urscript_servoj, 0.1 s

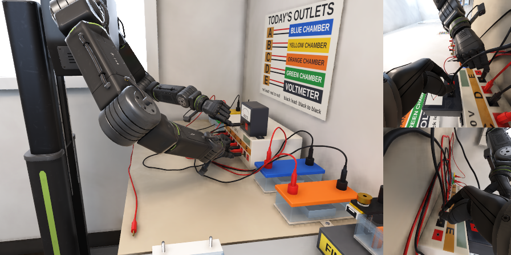R joints 28 44 -69 88 -7 11 -13, 504 -99 44, 82 25 -52, -19 97 17, 0, tips 17 31 104, 14 48 105, 6 37 56, -8 34 50, -18 34 46. L joints 25 26 -59 102 9 -18 -25, 509 -52 141, 80 -23 -56, 2 94 -35, 0, tips 16 -31 105, 15 -47 104, 5 -37 57, -8 -35 50, -18 -34 46. Torso joints 820. Base. Camera 234 -935 410, 15 94 -30, 99 -15 0
servoj([0.4842, 0.7723, -1.2044, 1.5428, -0.1165, 0.1963, -0.2189]) # right
rq_move(255) # right
set_thumb([0.017, 0.031, 0.104]) # right
set_index([0.014, 0.048, 0.105]) # right
set_middle([0.006, 0.037, 0.056]) # right
set_ring([-0.008, 0.034, 0.050]) # right
set_little([-0.018, 0.034, 0.046]) # right
servoj([0.4396, 0.4471, -1.0301, 1.7726, 0.1654, -0.3166, -0.4330]) # left
rq_move(255) # left
set_thumb([0.016, -0.031, 0.105]) # left
set_index([0.015, -0.047, 0.104]) # left
set_middle([0.005, -0.037, 0.057]) # left
set_ring([-0.008, -0.035, 0.050]) # left
set_little([-0.018, -0.034, 0.046]) # left
set_torso([0.820])
set_base([0.000, 0.000, 0.0000])

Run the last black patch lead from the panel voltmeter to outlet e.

servoj([0.4842, 0.7672, -1.2004, 1.5398, -0.1144, 0.1888, -0.2181]) # right
set_thumb([0.013, 0.030, 0.104]) # right
set_index([0.014, 0.047, 0.105]) # right
set_middle([0.006, 0.037, 0.062]) # right
set_ring([-0.008, 0.033, 0.055]) # right
set_little([-0.018, 0.033, 0.050]) # right
servoj([0.4474, 0.4474, -1.0330, 1.7654, 0.1712, -0.3124, -0.4326]) # left
set_thumb([0.013, -0.032, 0.105]) # left
set_index([0.013, -0.050, 0.105]) # left
set_middle([0.005, -0.036, 0.063]) # left
set_ring([-0.008, -0.034, 0.055]) # left
set_little([-0.018, -0.033, 0.050]) # left
set_base([0.000, 0.000, 0.0003])
